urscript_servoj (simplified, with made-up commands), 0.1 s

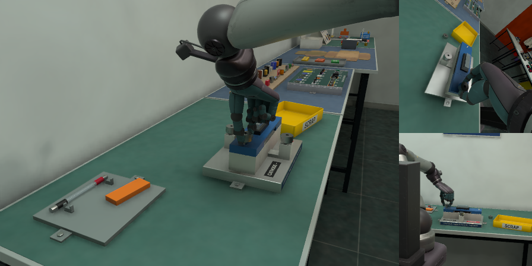R joints -50 43 -51 78 -5 77 100, 564 62 101, 0 0 -100, -3 -100 0, 10, tips 15 29 124, 15 63 125, 6 44 67, -10 40 60, -21 40 54. Torso joints 556. Camera 269 613 346, 56 -75 -36, -80 -60 0
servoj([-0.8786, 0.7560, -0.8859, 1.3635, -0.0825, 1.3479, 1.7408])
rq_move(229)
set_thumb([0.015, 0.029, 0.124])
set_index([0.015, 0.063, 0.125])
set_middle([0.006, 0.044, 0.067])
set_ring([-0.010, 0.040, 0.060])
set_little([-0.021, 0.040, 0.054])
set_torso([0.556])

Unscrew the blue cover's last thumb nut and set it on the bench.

servoj([-0.9344, 0.5979, -0.8519, 1.5592, -0.2215, 1.0314, 1.4692])
rq_move(255)
set_thumb([0.017, 0.048, 0.118])
set_index([0.019, 0.044, 0.118])
set_middle([0.006, 0.044, 0.064])
set_ring([-0.010, 0.041, 0.057])
set_little([-0.021, 0.041, 0.052])
